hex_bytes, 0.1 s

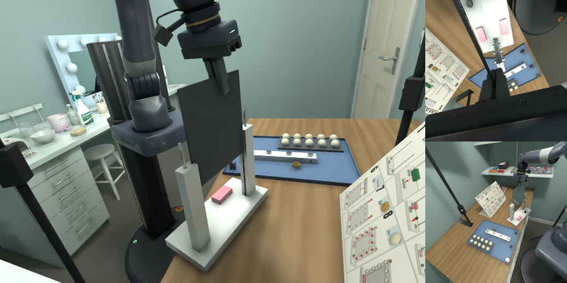R 7 97 468, 16 97 20, -78 0 63, 4. Base. Camera 454, -5 43 90, 99 12 0

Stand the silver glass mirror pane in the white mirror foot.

82A7FD8A9800800800FFF800800800
